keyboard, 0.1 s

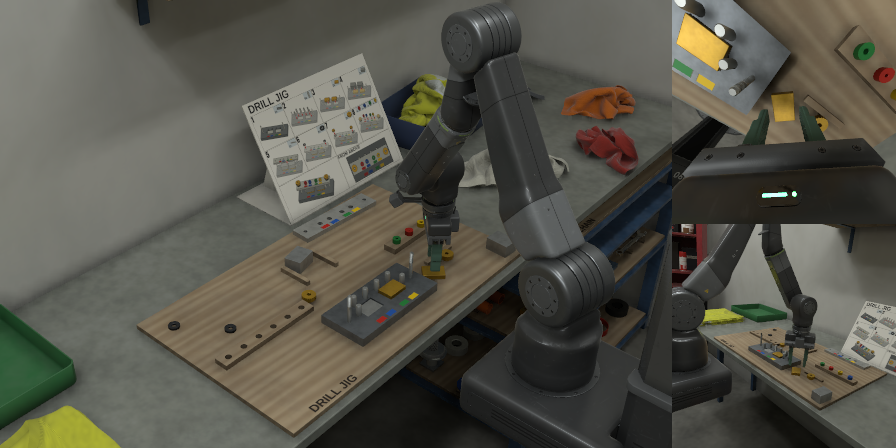R 208 1108 1550, 0 100 0, -1 0 100, 43. Base. Camera 1163, 0 55 84, 100 0 0

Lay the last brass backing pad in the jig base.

> f6 w1
